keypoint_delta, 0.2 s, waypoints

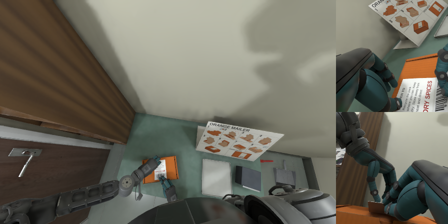R -42 801 -136, -54 39 75, 11 -85 52, 0, tips 15 40 124, 24 49 125, 6 52 125, -10 43 55. L -73 788 -51, 22 96 15, -71 26 -65, 20, tips 15 -29 124, 21 -64 125, 4 -65 125, -12 -65 122. Base. Head -12 69. Camera 1713, 0 93 36, 100 0 0

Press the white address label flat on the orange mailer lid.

R500500500t503514495i498495498m499493497r500500500 L520506489502500502508496507t500500500i500500500m500499500 B500500500
